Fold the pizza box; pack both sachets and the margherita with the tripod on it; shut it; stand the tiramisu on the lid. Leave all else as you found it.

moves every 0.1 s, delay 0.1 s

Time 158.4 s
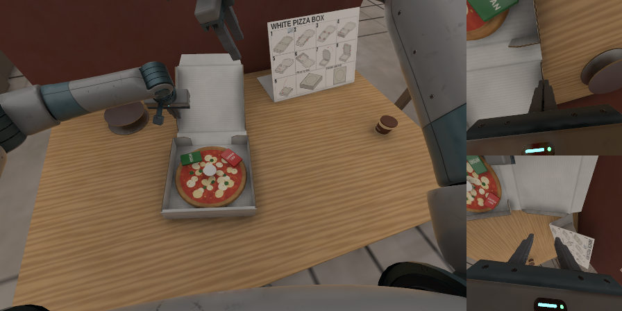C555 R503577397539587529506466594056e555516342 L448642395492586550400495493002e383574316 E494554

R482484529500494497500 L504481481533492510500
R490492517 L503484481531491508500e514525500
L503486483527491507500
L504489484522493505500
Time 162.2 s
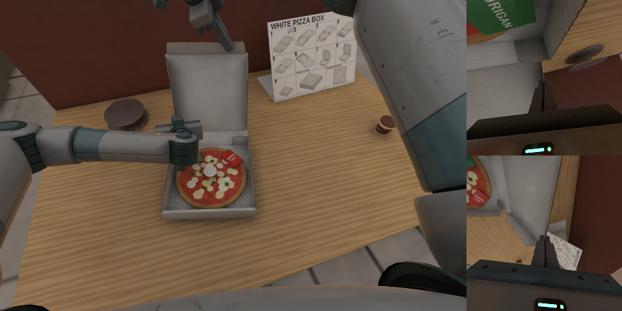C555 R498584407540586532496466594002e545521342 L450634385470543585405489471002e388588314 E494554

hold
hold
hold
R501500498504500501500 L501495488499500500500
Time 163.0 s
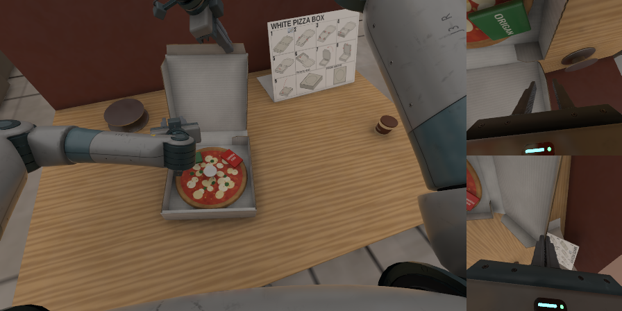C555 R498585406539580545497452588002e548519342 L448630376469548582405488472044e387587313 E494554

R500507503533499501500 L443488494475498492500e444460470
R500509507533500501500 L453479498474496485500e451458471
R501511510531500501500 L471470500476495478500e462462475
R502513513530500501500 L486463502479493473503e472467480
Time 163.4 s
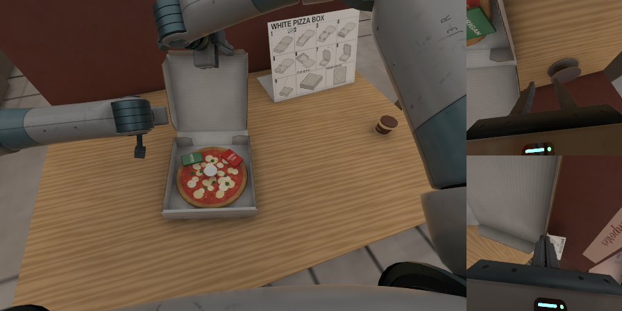C555 R498588408538556574498421561002e551519343 L429625374475573563404491472050e369574304 E494554

R501515516529500501500 L496460502480492471500
R500517518529500501500 L499458502481491471500
R500520521527500501500 L500457502481491471500
R500522523526500501500 L501456503481492470503
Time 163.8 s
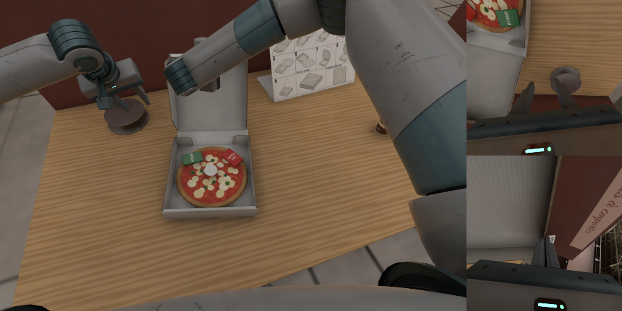C555 R498594415537526589499404528002e545528344 L427611376500591541409517461053e360563298 E494554

R500525525524500501500 L501455503481492470500
R500526525522500500500 L502463502485494476500
R501526523519500500500 L502478500492496486500
R501517514513500500500
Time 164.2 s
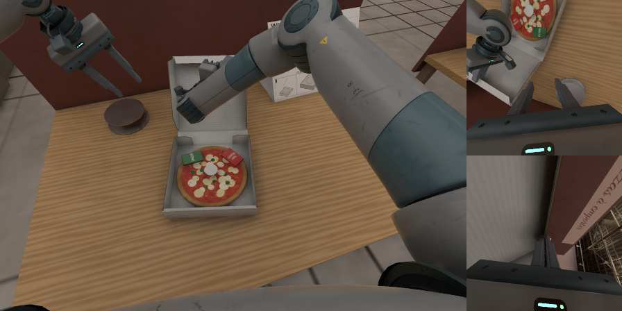C555 R497602423537502593500400502002e536546345 L426597377526593524422535449056e359558296 E494554

R502502501505501500500
R502486486497500500500 L502499499500500500500
R503472472491501500500
R503465461488501500500
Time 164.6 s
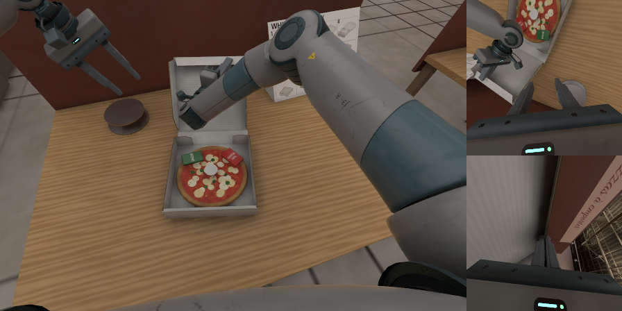C555 R497604424537495593500400494002e533552344 L427595377531593522424538447056e359558296 E494554

R503462454486500499500e513444498
R503463449486500499500e508443494
R503466446485500499500e503440489
R504470444485501499500e500443486
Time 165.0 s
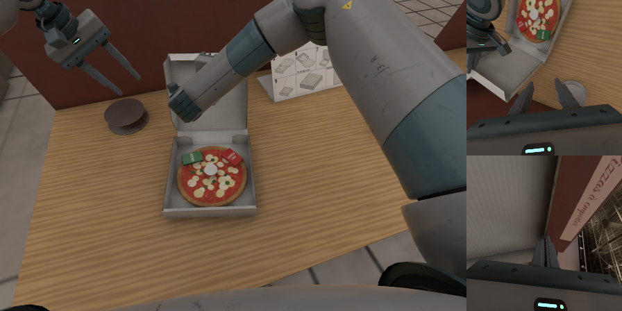C555 R498591407537511592499401512002e539532344 L427595377531593522424538447056e359558296 E494554

R504475442485501499500e497445483
R504480441485501499500e495449481
R503484442486500499500e491452478
R503489444488500500500e487456476 L513499496
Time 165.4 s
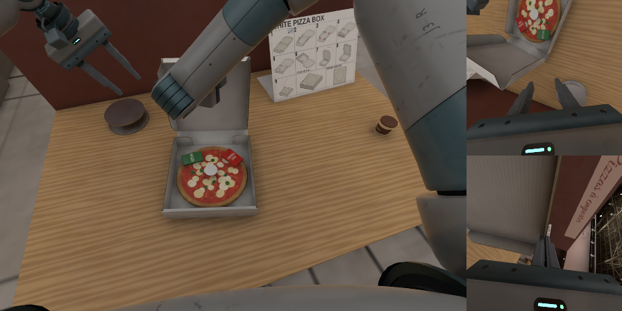C555 R499583387537527589499405530002e539512338 L427596377531593522424538447056e359558296 E494554

R503493448491500500500e482463476 L534499491
R503497455496501500500e480478482 L551499487
R503500465502501500500e478494490 L557499485
R502502477505501500500 L551500485
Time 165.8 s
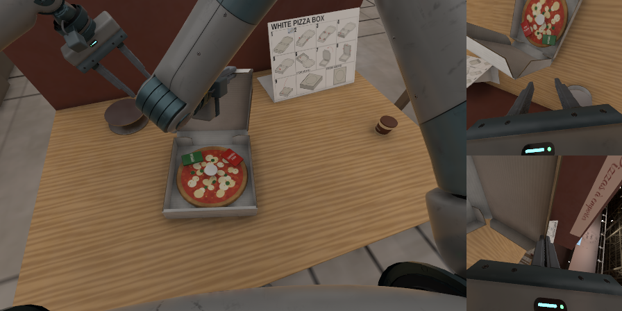C555 R499580371537535586498408538002e534498330 L436596375531593522424538447056e362559300 E494554

R501501488 L539501485
L525501487
R501499497500500500500
R500499499 L506499495
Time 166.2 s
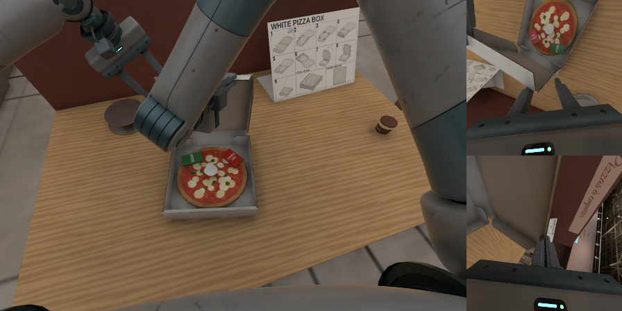C555 R500581365537531587498406534002e528498329 L451596370530593522425538446056e367559305 E494554

hold
hold
hold
R501499500500501500534
hold
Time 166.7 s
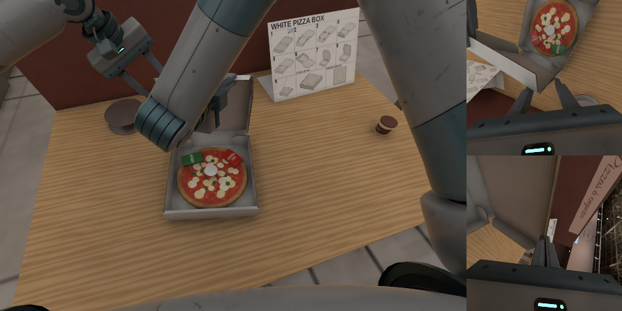C555 R500581365537531588498406534002e529498329 L452596369531593522425538446056e367559306 E494554

hold
hold
R513498497e502491495
R535496493e512480491
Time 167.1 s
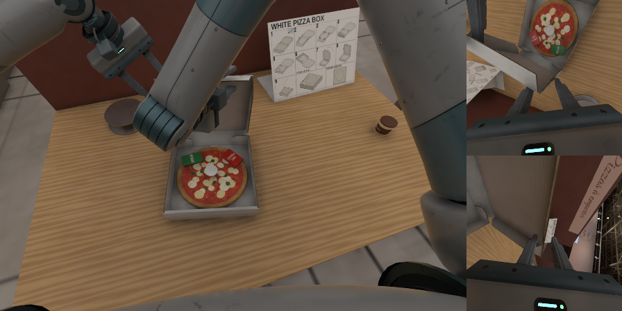C555 R499581365537532587498406535036e529498329 L452596369531593522424538446056e367559306 E494554

R555495492499499501500e531477494
R564497494498499502500e549482501
R557505500491497504512e567486505 Le500497501
R539516506482493508500e585490504
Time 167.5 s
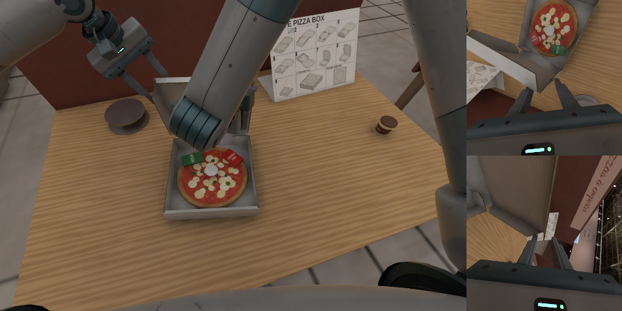C555 R515580364536532587499406535036e538491327 L452596369531593522424538447056e367559306 E494554

R521523509475489512514e598494500
R510526509471487514500
R505525509471487514510
R503524508471487514500e595525493
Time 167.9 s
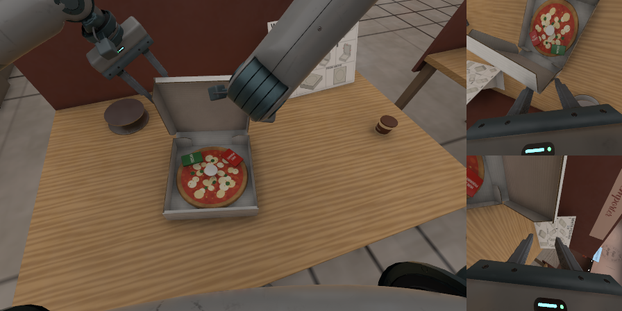C555 R526587367521559578504420560058e570488327 L452596369531593522424538447056e367558305 E494554

R502524507471486515511e590539494
R503523507470486515500e583552495
R504523506471486515510e566551495
R504522506471486515500e548547497
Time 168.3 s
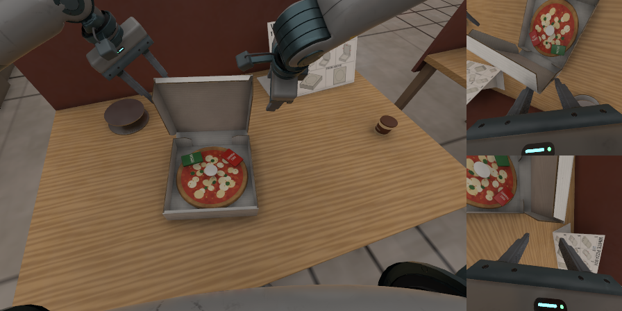C555 R526597370497586552504448586079e603499325 L452596369531593522424538447056e366558305 E494554

R503520505471486515511
R503518505471486515500
R503518504471486515510
R503519504471486515500
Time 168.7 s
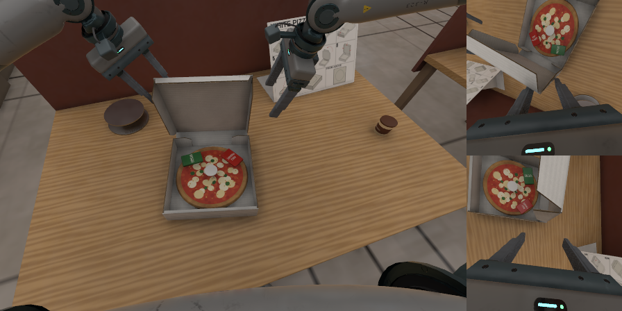C555 R528604372475596515494483598100e617516324 L452596369531593522424538447056e366558305 E494554

R499524503472487514509
R493533502474487514500
R485543501480490511500
R477550500488494507500
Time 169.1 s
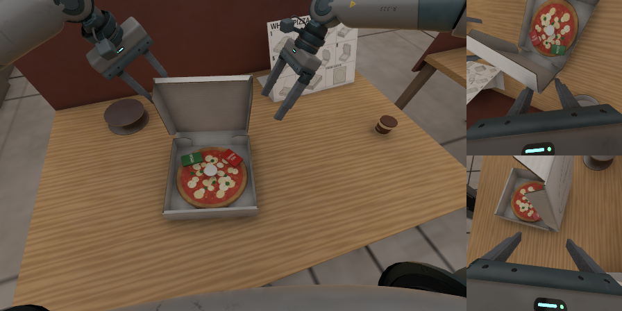C555 R528614374459588475478517596119e614535332 L452596369530593522424537446056e366558305 E494554

R472554498e466539520
R469555497499499501500e468534515
R475545497e474528511
R486526498e483518507
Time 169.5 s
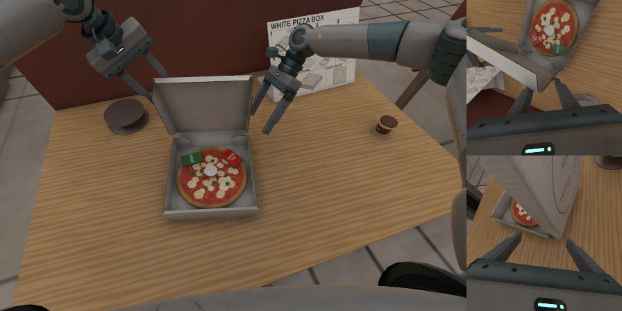C555 R519633374456582463471526592119e603551339 L452596369530593522424537447056e366558305 E494554

hold
hold
hold
R500499499
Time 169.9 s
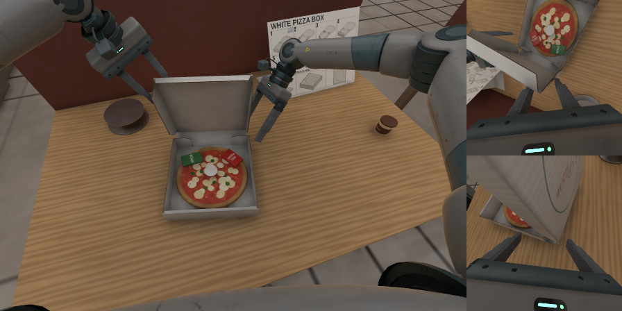C555 R515640374456582463471526592119e599555340 L452596369531593522424538447056e366558305 E494554

R500499499
R499501499500500500492 L501500499
R495510496 L504501499
R490520494500499500500 L508503500500499500500
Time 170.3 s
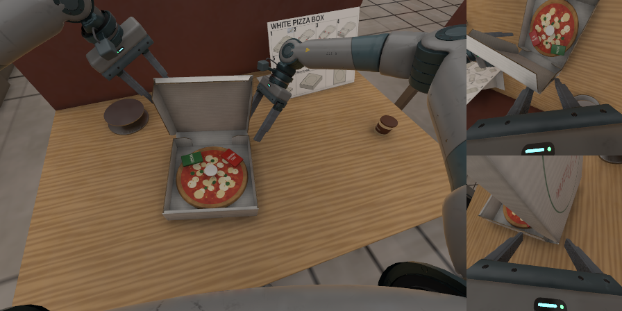C555 R515640374456582463471526592111e599555340 L452596369531593522424538447056e366558305 E494554

R490523495 L510505500
R494519497 L510505501500499500500
R499509496 L507501501
R502504493 L504495502
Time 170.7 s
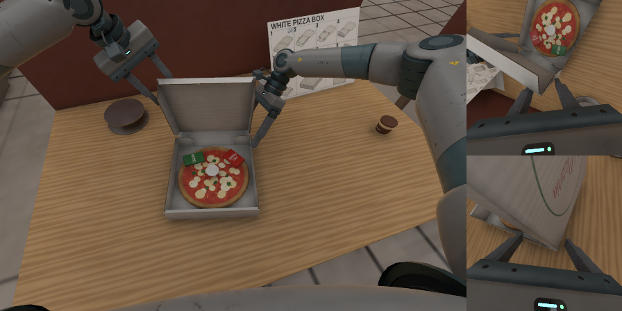C555 R512647373456581462470527592112e596559341 L455598370530593522425537446056e368559307 E494554

R502503491 L502491501
R502503490501500500489 L502487497
R502501490 L501487492
R503500491502500500480 L501489487
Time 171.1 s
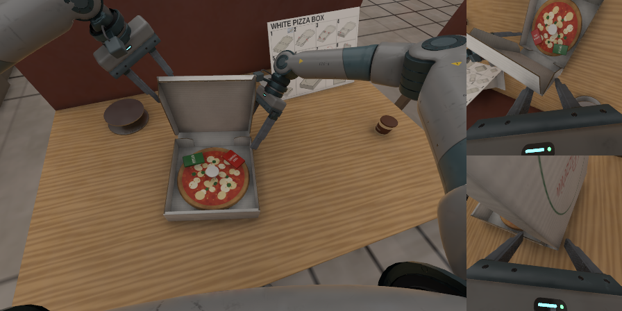C555 R512647370456581461470528591102e597559341 L455595370530593522425537446056e369558308 E494554

R503501492 L501493483
R503502492501500500488 L502497478
R503501491 L503500471
R502501491501500499488 L503506464
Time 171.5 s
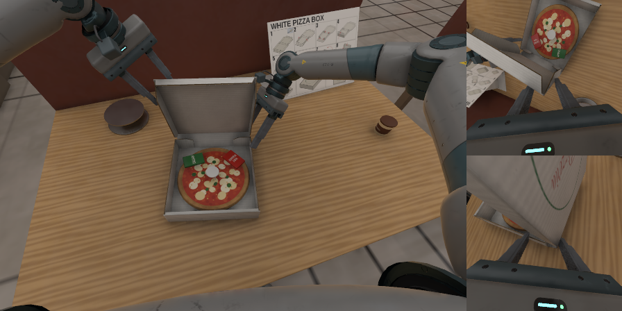C555 R513646369456581462470527591079e600559340 L456593363530593522425537446056e367557306 E494554

R502501493 L503517453
R501502496502500500487 L502528445
L502531449
L501530460e488513484
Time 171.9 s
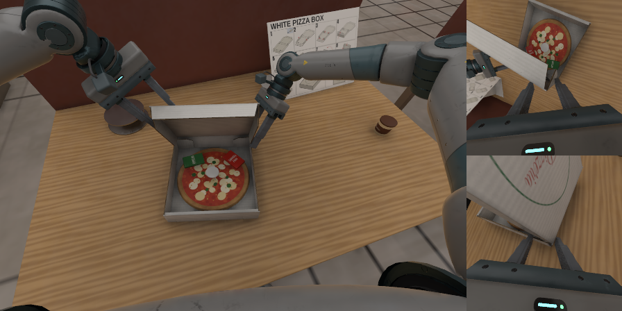C555 R514646367456581462470527591058e601558340 L456600347530593523425538446056e362560301 E494554

L501528470e491513487
L500528474
L500530476
R500502499 L500531479
